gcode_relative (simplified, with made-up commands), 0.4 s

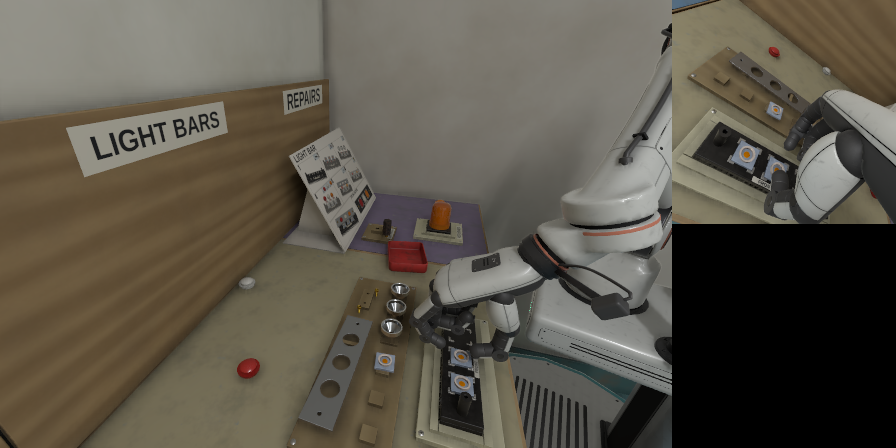R 285 433 48, -1 1 -100, 97 23 -1, 19, tips 24 38 155, 24 95 157, 9 62 105, -14 57 92, -30 55 84. Base. Camera 239 851 471, 50 -74 -45, -83 -56 0

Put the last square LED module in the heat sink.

G91 G1 X59.5 Y39.0 Z9.2 A0.2 B0.1 C4.8 S18.8
